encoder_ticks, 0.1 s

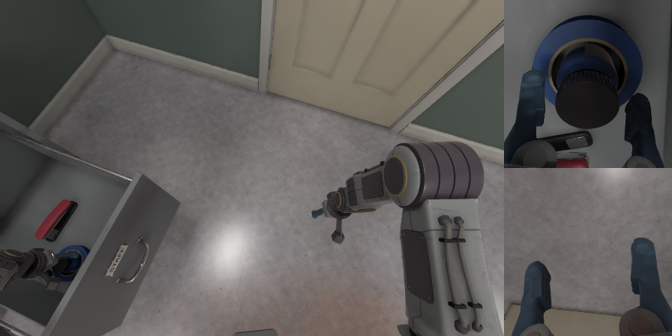R joints 110 4 -6 109 -4 -1 -6, 324 -261 113, 0 0 -100, 0 100 0, 72. L joints 84 60 5 55 0 -32 -26, 251 595 65, 0 0 -100, -56 83 0, 72. Torso joints 198. Base. Camera 216 -5 847, 36 -3 -93, -9 -100 0
3298,2093,1984,3288,2003,2039,1985,72,3000,2733,2108,2668,2045,1681,1754,72,198,0,0,2048

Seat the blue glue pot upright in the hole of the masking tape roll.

3297,2093,1985,3288,2003,2039,1985,72,3165,2748,2006,2753,2095,1687,1714,72,198,0,0,2048
